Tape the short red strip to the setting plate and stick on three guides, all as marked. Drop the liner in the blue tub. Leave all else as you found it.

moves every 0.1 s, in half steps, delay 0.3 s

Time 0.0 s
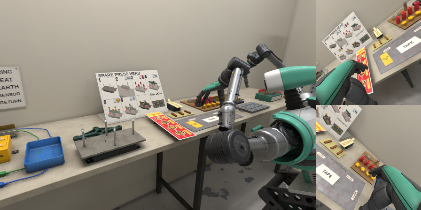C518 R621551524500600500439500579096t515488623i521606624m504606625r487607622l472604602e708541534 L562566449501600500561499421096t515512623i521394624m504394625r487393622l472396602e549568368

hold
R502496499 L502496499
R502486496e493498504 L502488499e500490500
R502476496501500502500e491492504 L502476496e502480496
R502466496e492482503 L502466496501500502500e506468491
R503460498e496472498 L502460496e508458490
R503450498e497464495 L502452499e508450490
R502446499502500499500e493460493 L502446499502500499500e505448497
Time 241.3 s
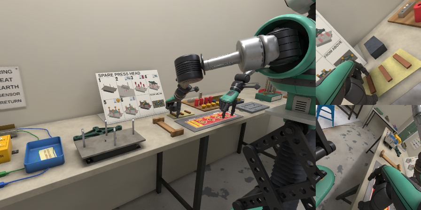C518 R599588490500600500417500445040t515509625i515584626m506543574r490541566l478539560e685501537 L528601521500600500546500411035t515486625i515416625m506456574r490460566l479461560e527520422

Lt500501500
Lt501496499i501505500r500500499l500500499
Lt501491499i501510500m500500497r500500497l500500497
Lt501488498i501513499l501500497
Lm500500497r500500497
Lm500500497r500500497l501499498
Lm500500497l501500498
L500498500m500500497r500500497l500500498
Lm500500497r500500497l500500498
hold
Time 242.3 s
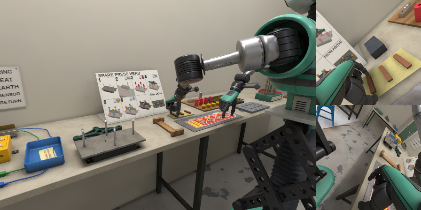C518 R599588490500600500417500445040t515509625i515584626m506543574r490541566l478539560e685501537 L528601521500600500546500411035t515487624i515416625m506456571r490460563l479460556e527520422

Lm500500497r500499497l500499498
hold
Lm500500497r500499498l500499498
hold
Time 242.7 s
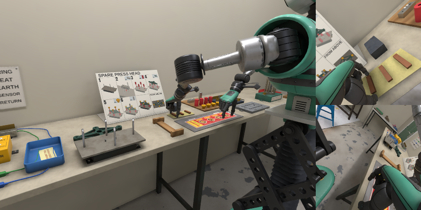C518 R599588490500600500417500445040t515509625i515584626m506543574r490541566l478539560e685501537 L528601521500600500546500411035t515487624i515416625m506456566r490460558l478460553e527520422

hold
L500496500m500499499r500499499l500499499
hold
hold
Lr499498499
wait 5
L502494501
hold
hold
L501494498
hold
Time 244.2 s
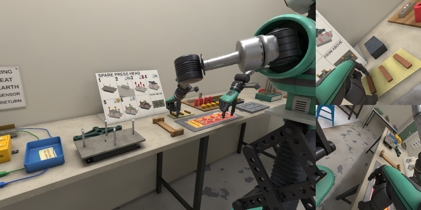C518 R599588490500600500417500445040t515509625i515584626m506543574r490541566l478539560e685501537 L528601521500600500546500411036t515487624i515416625m506455563r489457556l478458551e527520422

hold
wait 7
Lt501485498i501514499
L502498501
hold
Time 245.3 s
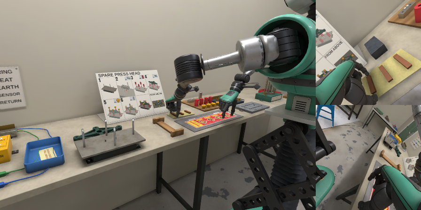C518 R599588490500600500417500445040t515509625i515584626m506543574r490541566l478539560e685501537 L528601521500600500546500411036t515487624i515416625m506455563r489457556l478458551e527520422

Li501515499
L501496498
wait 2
Lt501487499i501513499m500500501r500500501l500501501
L500496500t500493500i500508500m500501505r501502503l501502502
Lt500501500i500502500m500502508r501503508l501501505
